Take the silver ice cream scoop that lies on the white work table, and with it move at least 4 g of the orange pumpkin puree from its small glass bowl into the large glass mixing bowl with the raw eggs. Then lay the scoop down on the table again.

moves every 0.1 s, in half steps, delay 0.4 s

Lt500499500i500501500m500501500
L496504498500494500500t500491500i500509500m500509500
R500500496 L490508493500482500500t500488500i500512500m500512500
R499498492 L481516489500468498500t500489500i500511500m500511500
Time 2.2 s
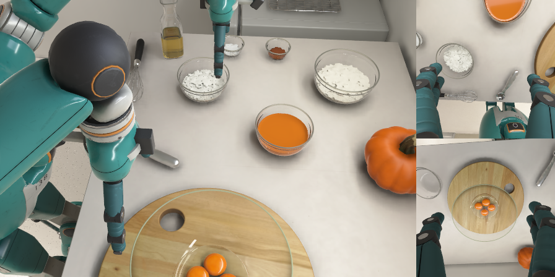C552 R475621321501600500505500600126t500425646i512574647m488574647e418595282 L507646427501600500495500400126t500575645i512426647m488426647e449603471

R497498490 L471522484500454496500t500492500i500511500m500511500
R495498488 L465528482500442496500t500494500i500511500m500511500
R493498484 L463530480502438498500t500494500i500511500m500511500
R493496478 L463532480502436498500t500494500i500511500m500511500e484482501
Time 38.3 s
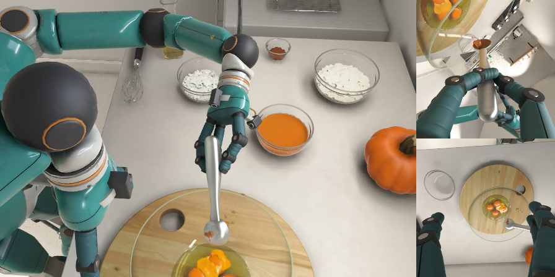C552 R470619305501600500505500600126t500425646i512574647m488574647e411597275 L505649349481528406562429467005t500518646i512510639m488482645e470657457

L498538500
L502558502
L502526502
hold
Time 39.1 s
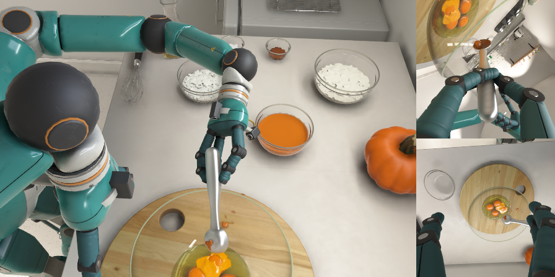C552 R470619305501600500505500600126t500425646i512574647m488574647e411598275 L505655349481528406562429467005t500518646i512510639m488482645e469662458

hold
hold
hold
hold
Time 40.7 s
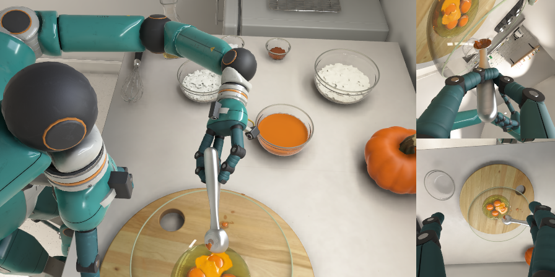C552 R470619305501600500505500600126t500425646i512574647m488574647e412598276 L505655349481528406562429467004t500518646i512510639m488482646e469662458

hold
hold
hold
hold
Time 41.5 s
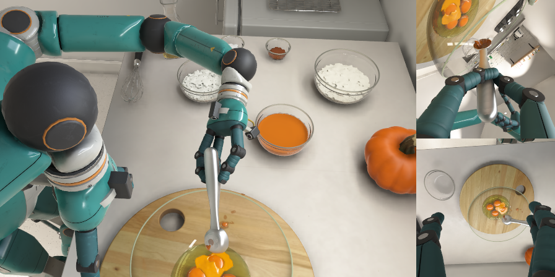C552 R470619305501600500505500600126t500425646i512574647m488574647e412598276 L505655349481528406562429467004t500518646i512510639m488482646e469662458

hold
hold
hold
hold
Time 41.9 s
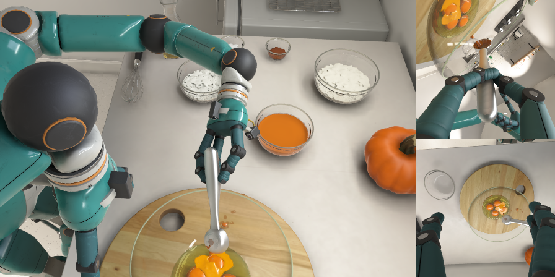C552 R470619305501600500505500600126t500425646i512574647m488574647e412598276 L505655349481528406562429467004t500518646i512510639m488482646e469662458

hold
hold
hold
hold
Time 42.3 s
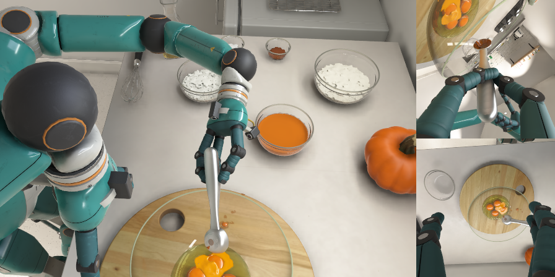C552 R470619305501600500505500600126t500425646i512574647m488574647e412598276 L505655349481528406562429467004t500518646i512510639m488482646e469662458

hold
hold
hold
hold
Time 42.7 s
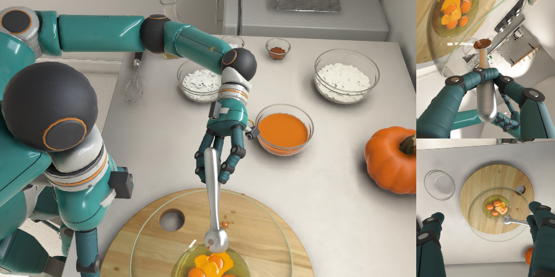C552 R470619305501600500505500600126t500425646i512574647m488574647e412598276 L505655349481528406562429467004t500518646i512510639m488482646e469662458

hold
hold
hold
hold
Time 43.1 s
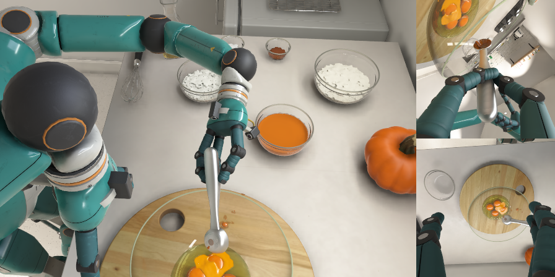C552 R470619305501600500505500600126t500425646i512574647m488574647e412598276 L505655349481528406562429467004t500518646i512510639m488482646e469662458

hold
hold
hold
hold
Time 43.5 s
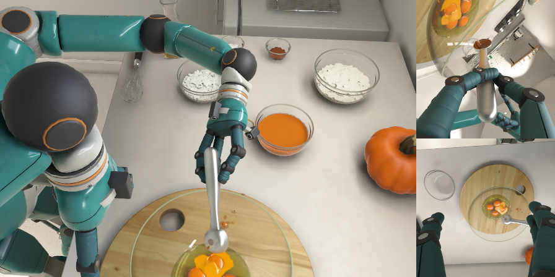C552 R470619305501600500505500600126t500425646i512574647m488574647e412598276 L505655349481528406562429467004t500518646i512510639m488482646e469662458

hold
hold
hold
hold
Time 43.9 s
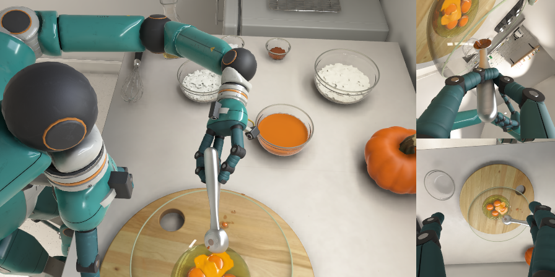C552 R470619305501600500505500600126t500425646i512574647m488574647e412598276 L505655349481528406562429467004t500518646i512510639m488482646e469662458

hold
hold
hold
hold
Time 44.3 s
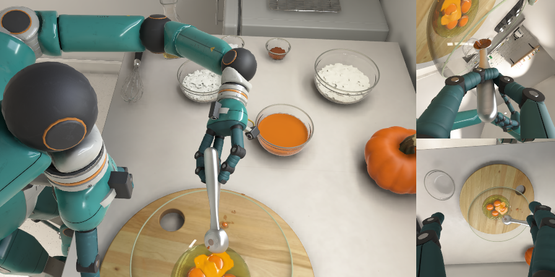C552 R470619305501600500505500600126t500425646i512574647m488574647e412598276 L505655349481528406562429467004t500518646i512510639m488482646e469662458

hold
hold
hold
hold
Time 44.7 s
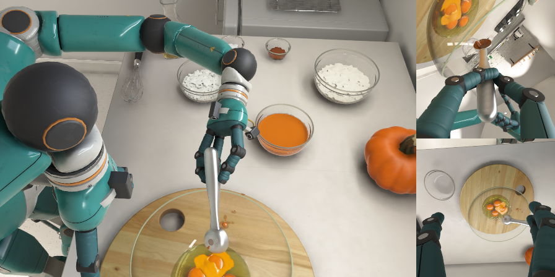C552 R470619305501600500505500600126t500425646i512574647m488574647e412598276 L505655349481528406562429467004t500518646i512510639m488482646e469662458

hold
hold
hold
hold
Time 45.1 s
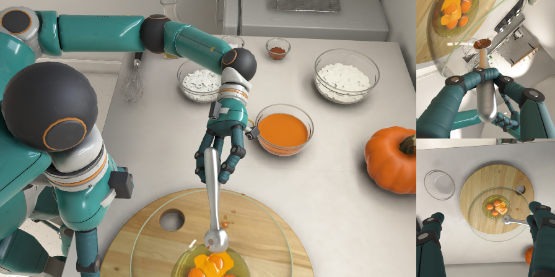C552 R470619305501600500505500600126t500425646i512574647m488574647e412598276 L505655349481528406562429467004t500518646i512510639m488482646e469662458

hold
hold
hold
hold
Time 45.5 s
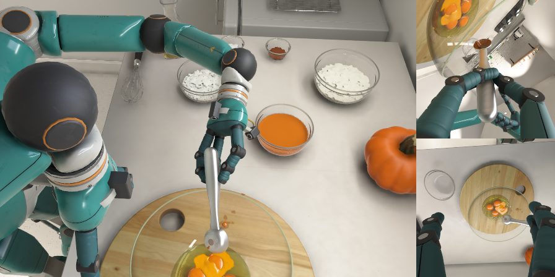C552 R470619305501600500505500600126t500425646i512574647m488574647e412598276 L505655349481528406562429467004t500518646i512510639m488482646e469662458

hold
hold
Lt500476488m500529486
hold
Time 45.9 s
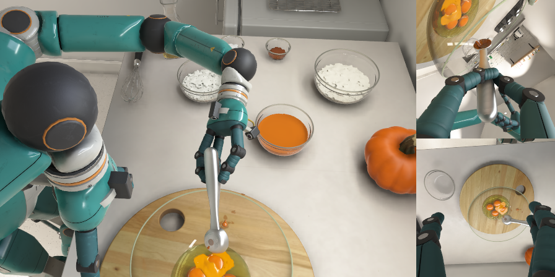C552 R470619305501600500505500600126t500425646i512574647m488574647e412598276 L505655349481528406562429467004t500518646i512510639m488482646e469662458

hold
hold
hold
hold
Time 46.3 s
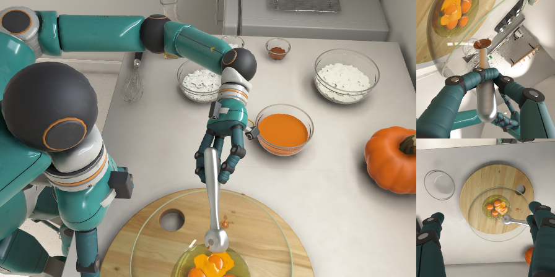C552 R470619305501600500505500600126t500425646i512574647m488574647e412598276 L505655349481528406562429467004t500517645i512510639m488482646e469662458

hold
hold
hold
hold
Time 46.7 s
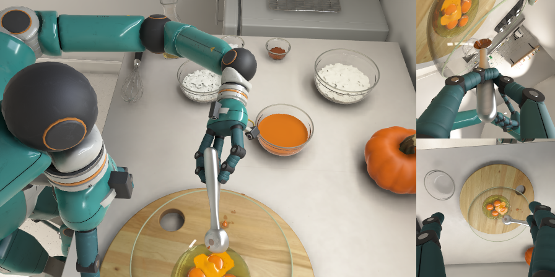C552 R470619305501600500505500600126t500425646i512574647m488574647e412598276 L505655349481528406562429467004t500517645i512510639m488482646e469662458

hold
hold
hold
hold
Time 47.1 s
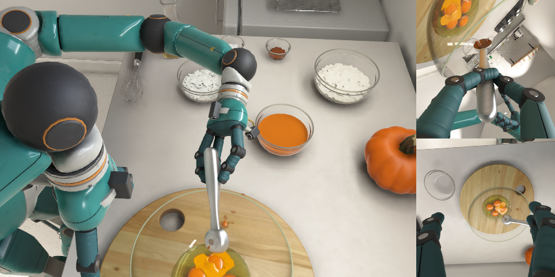C552 R470619305501600500505500600126t500425646i512574647m488574647e412598276 L505655349481528406562429467004t500517645i512510639m488482646e469662458

hold
hold
hold
hold
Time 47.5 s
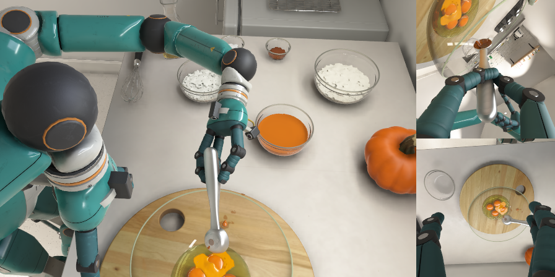C552 R470619305501600500505500600126t500425646i512574647m488574647e412598276 L505655349481528406562429467004t500517645i512510639m488482646e469662458

hold
hold
hold
hold
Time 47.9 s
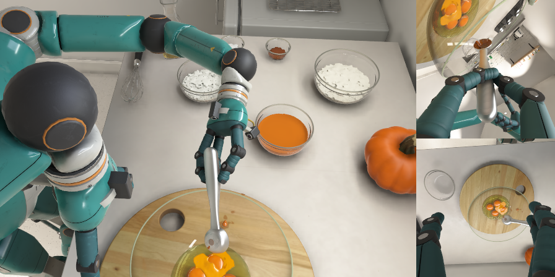C552 R470619305501600500505500600126t500425646i512574647m488574647e412598276 L505655349481528406562429467004t500517645i512510639m488482646e469662458

hold
hold
hold
hold
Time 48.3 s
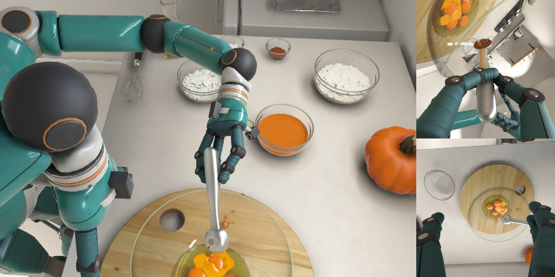C552 R470619305501600500505500600126t500425646i512574647m488574647e412598276 L505655349481528406562429467004t500517645i512510639m488482646e469662458

hold
hold
hold
hold
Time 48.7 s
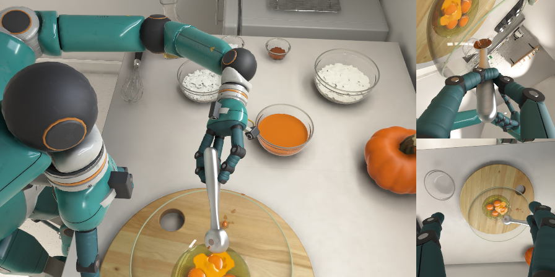C552 R470619305501600500505500600126t500425646i512574647m488574647e412598276 L505655349481528406562429467004t500517645i512510639m488482646e469662458

hold
L496494498505500490500
L490486493513500479500
L483474491522500465500
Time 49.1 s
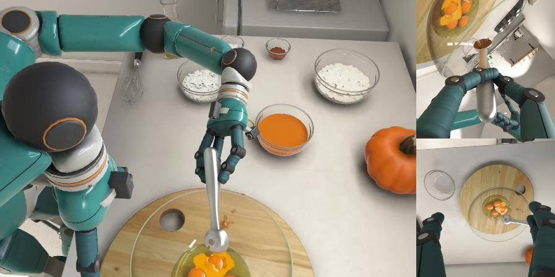C552 R470619305501600500505500600126t500425646i512574647m488574647e412598276 L505655349481528406562429467004t500517645i512510639m488482646e469662458

L477470488529500456500
L471470484531500448500
L467474482533500446500
L465478482535500446500
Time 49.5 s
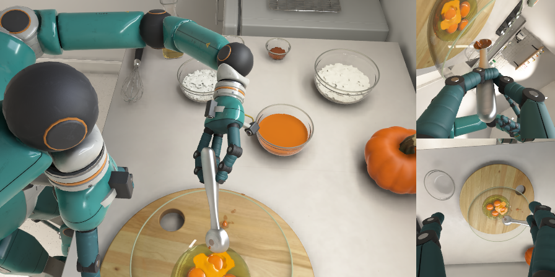C552 R470619305501600500505500600126t500425646i512574647m488574647e412598276 L504653348486539409551424460004t500517645i512510639m488482646e470655458

L465482482535500446500
L463488480534500444500
L463492480534500444500
L463496482535500446500
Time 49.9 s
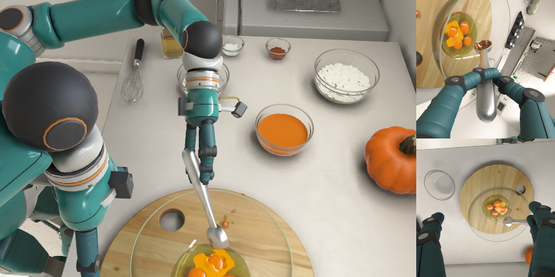C552 R470619305501600500505500600126t500425646i512574647m488574647e412598276 L496647344511564424515424437004t500517645i512510639m488482646e468636457

L465502482535500446500
L467508482533500446500e468436444
L469512484534500444500
L471514486536500444500
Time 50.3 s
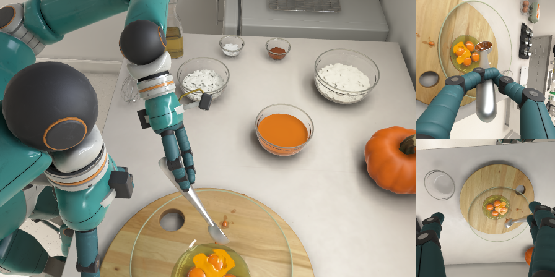C552 R470619305501600500505500600126t500425646i512574647m488574647e412598276 L490646341536571440489439421004t500517645i512510639m488482646e463619449

L475518486535500446500
L479522489533500446500
L481526491534500446500
L486526493533500448500
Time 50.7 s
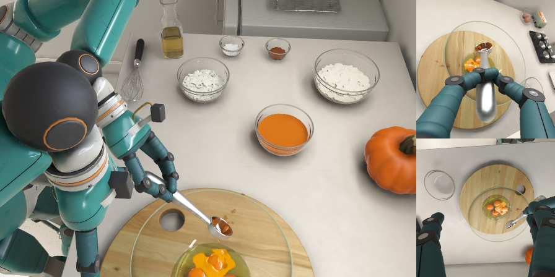C552 R470619305501600500505500600126t500425646i512574647m488574647e412598276 L483649337568561460468476408004t500517645i512510639m488482646e456607436

L490524497529500452500
L494518500522500465500
L498510500513500479500
L500506500
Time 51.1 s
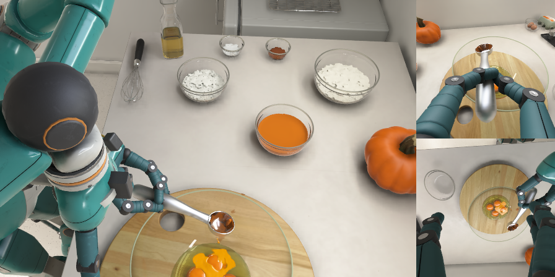C552 R470619305501600500505500600126t500425646i512574647m488574647e412598276 L480654336589538473466513407004t500517645i512510639m488482646e448602419

hold
L500500500500498500500
hold
hold
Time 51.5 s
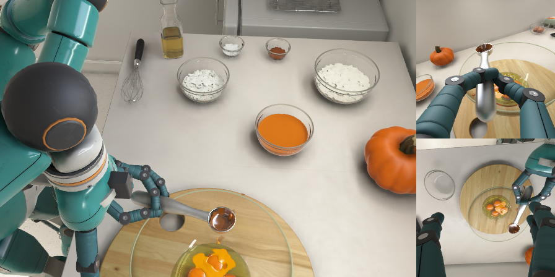C552 R470619305501600500505500600126t500425646i512574647m488574647e412598276 L480656336593527475468525409004t500517645i512510639m488482646e445603412

hold
hold
L500498502
L499498510500496500500
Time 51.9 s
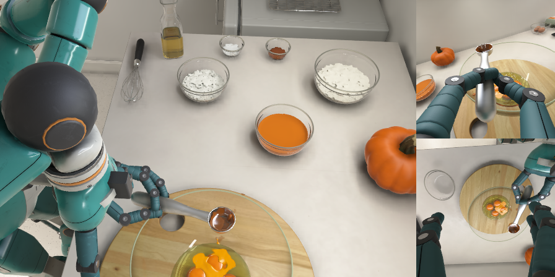C552 R470619305501600500505500600126t500425646i512574647m488574647e412598276 L480656336593527476469525408004t500517645i512510639m488482646e444603411

L499500518500492500500
L498500528500486498500e492492495
L500500536500480498500e490490495
L499502546500476500500
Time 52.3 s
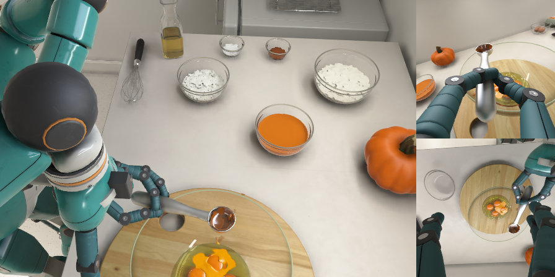C552 R470619305501600500505500600126t500425646i512574647m488574647e412598276 L480656337594527478471525408004t500517645i512510639m488482646e444603412

L501504552500472500500
L503500554500470500500
L503502554500470500500
L502510556500468500500
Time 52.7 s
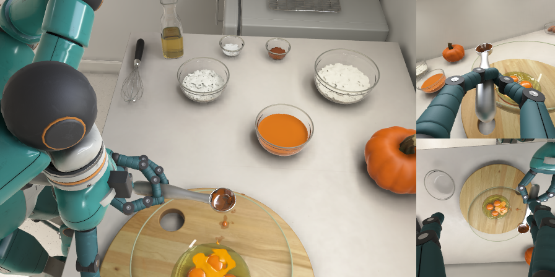C552 R470619305501600500505500600126t500425646i512574647m488574647e411597275 L479657345596527490483526405004t500517645i512510639m488482646e443601411

L504520556500468500500
L505534554502470500500e503512488
L503546554502470500500e493508480
L501558554500470500500e488510471
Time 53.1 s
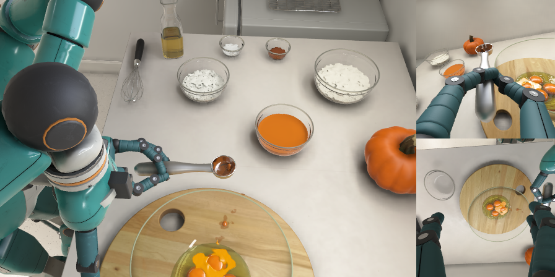C552 R470619305501600500505500600126t500425646i512574647m488574647e411597275 L480657358596527512505525403004t500517645i512510639m488482646e444602411

L501566554500470500500e494520470
L502570556500470500500e496524470
L502570558498470500500e500528472
L502560556496472502500m500529487e515528491
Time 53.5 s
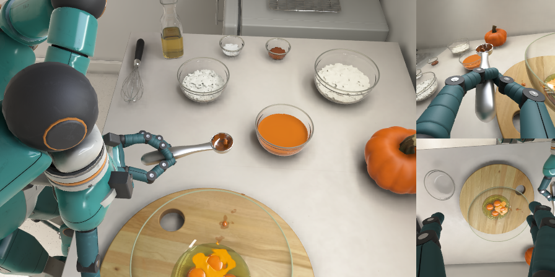C552 R470619305501600500505500600126t500425646i512574647m488574647e411597275 L481667370590527534527526407004t500517645i512510639m488482646e443605407

L503548554492474503500e527526512
L505536552484476505500e530516528
L503530546480478507500e528508534
L502526536482482505500
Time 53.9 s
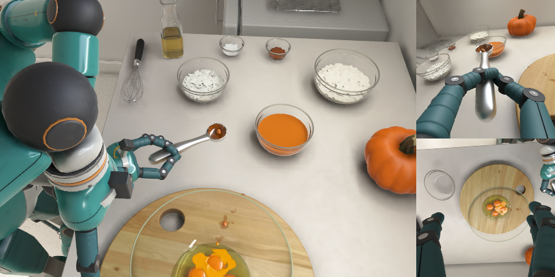C552 R470619305501600500505500600126t500425646i512574647m488574647e411597276 L481682383581528552547525415004t500517645i512510639m488482646e444611402

L500530526486488503500
L501532514492494501500
L502532504
L500534500
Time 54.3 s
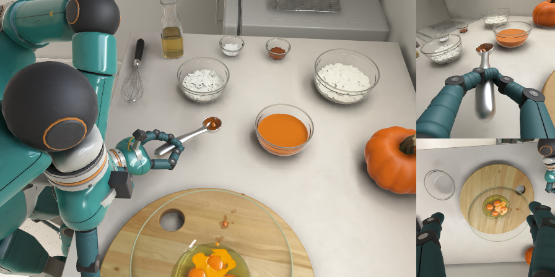C552 R470619305501600500505500600126t500425646i512574647m488574647e411597275 L482691394569539561560515422004t500517645i512510639m488481646e450613408

L500534500
L500532500
L500526500
L498514498
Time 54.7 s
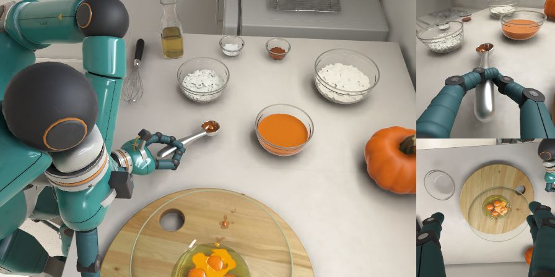C552 R470619305501600500505500600126t500425646i512574647m488574647e411597275 L482697396568541561562513422004t500517645i512510639m488481646e453618409

hold
L500500500
hold
hold
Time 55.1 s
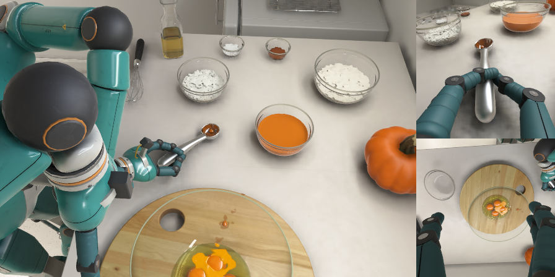C552 R470619305501600500505500600126t500425646i512574647m488574647e411597275 L482703395568541561562513422004t500517645i512510639m488481646e454622407

hold
L500500500t500478489i500503498m500526488
Lt500489496i500501499m500514495
Lt500501500i500499500m500501500
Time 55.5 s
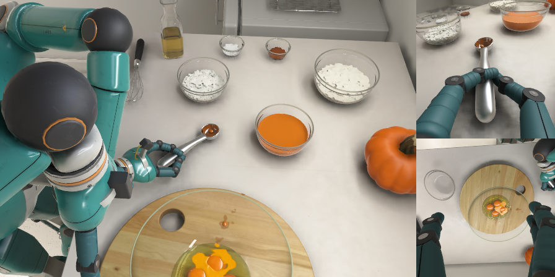C552 R470619305501600500505500600126t500425646i512574647m488574647e411597275 L482703395568541561561513422004t500517645i512510639m488481646e454622407

Lt500502500i500499500m500499500
Lt500503500i500497500m500498500
Lt500503500i500496501m500497500
Lt500508500i500482504m500492500
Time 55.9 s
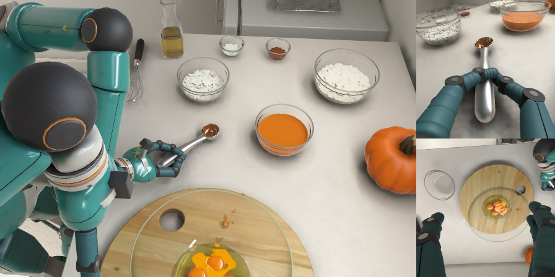C552 R470619305501600500505500600126t500425646i512574647m488574647e411597275 L482703395568541561562513422007t500518645i512510639m488480647e454622407

Lt500516500i500467507m500484500
Lt500515500i500464506m500485500
Lt500509500i500473504m500492500
Li500485501m500499500
